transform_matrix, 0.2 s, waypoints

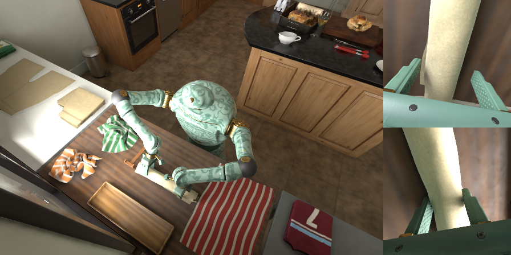R 558 -113 835, 38 1 -93, 93 -1 38, 47. L 558 121 843, -7 1 -100, -100 3 7, 82. Base. Camera 857 311 1920, -51 -27 -81, -49 87 2
right matrix: 0.006 0.926 0.378 0.558 1.000 -0.009 0.007 -0.113 0.010 0.378 -0.926 0.835; gripper: 0.047
left matrix: -0.031 -0.997 -0.067 0.558 -1.000 0.030 0.008 0.121 -0.006 0.067 -0.998 0.843; gripper: 0.082
base: 0.000 0.000 0.000

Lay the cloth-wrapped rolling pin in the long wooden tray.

right matrix: 0.004 0.926 0.378 0.558 1.000 -0.007 0.007 -0.113 0.009 0.378 -0.926 0.834; gripper: 0.038
left matrix: -0.030 -0.996 0.085 0.555 -1.000 0.030 0.003 0.121 -0.005 -0.085 -0.996 0.839
